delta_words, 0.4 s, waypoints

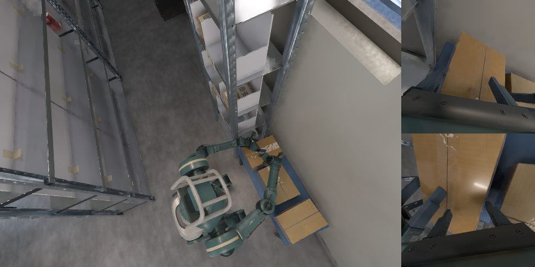R 200 1475 369, -22 93 31, 66 37 -66, 77. L 187 1470 478, 70 71 8, 40 -29 -87, 101. Base. Camera 1619, -17 91 38, 98 19 0

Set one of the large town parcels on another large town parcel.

R left 17 up 69 away 9 tipaway 2 tipleft 1 close 2 L left 5 up 68 near 19 tipnear 2 cw 1 tipright 1 close 4 B500500500
